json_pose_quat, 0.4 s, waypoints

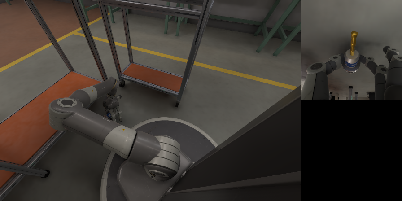R 599 28 50, -5 36 -93, -99 -16 0, 33, tips 0 -29 175, 30 94 176, 0 27 178, -30 95 176. Base. Head -40 52. Camera -2 108 884, 47 -40 -79, -64 -77 0
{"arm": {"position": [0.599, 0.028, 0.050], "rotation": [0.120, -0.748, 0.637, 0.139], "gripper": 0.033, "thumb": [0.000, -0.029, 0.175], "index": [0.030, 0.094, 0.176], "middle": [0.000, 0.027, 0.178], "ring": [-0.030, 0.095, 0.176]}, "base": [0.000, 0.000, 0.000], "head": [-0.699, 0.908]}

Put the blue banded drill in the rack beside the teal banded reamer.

{"arm": {"position": [0.614, -0.073, 0.090], "rotation": [0.015, -0.761, 0.649, 0.016], "gripper": 0.018, "thumb": [0.000, -0.004, 0.166], "middle": [0.000, -0.013, 0.160]}}
